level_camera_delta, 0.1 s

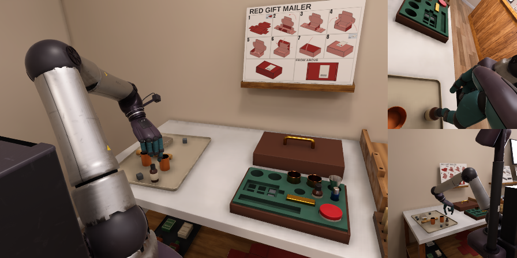R -159 408 759, 0 100 0, 65 0 -76, 19, tips 15 23 124, 15 71 126, 6 43 74, -10 40 66, -21 39 59. Base. Camera 521, -3 39 92, 100 7 0

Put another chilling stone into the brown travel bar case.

R440514523500507501501t500499501i500500500m500500500r500500500l500500500 B500500500
